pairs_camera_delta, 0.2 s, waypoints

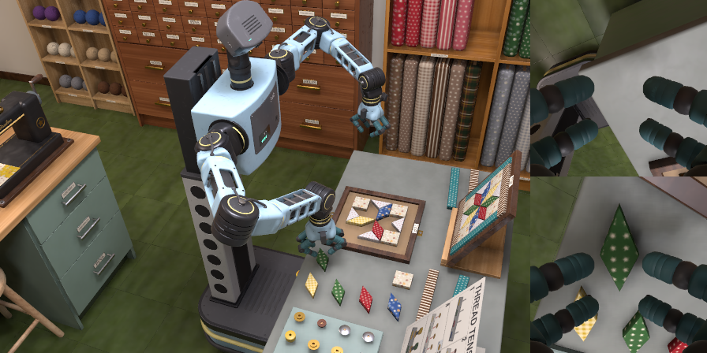R 165 220 1590, 10 76 64, 99 -14 1, 30, tips 19 -23 109, 19 23 110, -19 23 109, -19 -23 109. L 370 -151 1932, 9 76 64, 70 41 -58, 30, tips 19 23 109, 19 -23 109, -19 -23 109, -19 24 110. Base. Camera 1250, -10 -76 -64

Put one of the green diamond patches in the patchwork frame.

R: position x=+4 y=+23 z=+21 rotation rx=+0.1 ry=+0.6 rz=+0.5 grip=-1 thumb thumb_x=+0 thumb_y=+0 thumb_z=+0 index index_x=+0 index_y=+0 index_z=+0 middle middle_x=+0 middle_y=+0 middle_z=+0 ring ring_x=+0 ring_y=+0 ring_z=+0 | L: position x=+0 y=+0 z=+0 rotation rx=-0.1 ry=-0.1 rz=-0.4 grip=+1 thumb thumb_x=+0 thumb_y=+0 thumb_z=+0 index index_x=+0 index_y=+0 index_z=+0 middle middle_x=+0 middle_y=+0 middle_z=+0 ring ring_x=+0 ring_y=+0 ring_z=+0 | base forward=+1 left=+0 turn_left=+0.0
